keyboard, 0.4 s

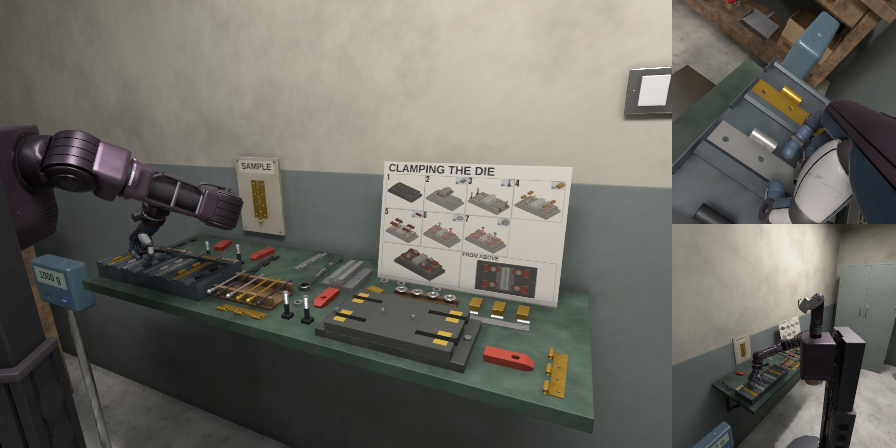R -574 427 1128, 5 98 -20, -87 14 47, 13, tips 14 21 92, 15 55 92, 5 38 53, -8 36 47, -18 35 43. Base. Camera 469, -1 29 96, 100 5 0

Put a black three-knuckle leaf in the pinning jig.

> r4 w1 thumb 0 2 -1 index -1 1 0 middle 0 -1 8 ring 0 -3 6 little 0 -2 6
